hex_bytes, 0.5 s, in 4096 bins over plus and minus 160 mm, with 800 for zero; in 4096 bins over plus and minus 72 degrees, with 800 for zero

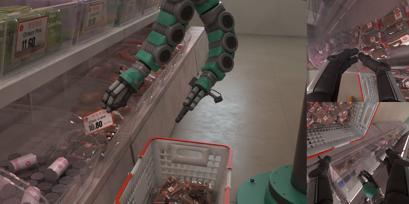R 109 459 1167, -57 55 -61, 16 -65 -74, 126, tips 0 -75 145, 12 74 146, -12 74 147. L -136 425 1113, -62 70 -35, 40 67 63, 0, tips 0 7 145, 12 -6 146, -12 -5 146. Camera 593, 0 34 94, 100 -1 0

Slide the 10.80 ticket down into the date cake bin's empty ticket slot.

8008008008008008000008008008008008008008008008006926DF55F8B57FD46CFFF800800800800800800800800800
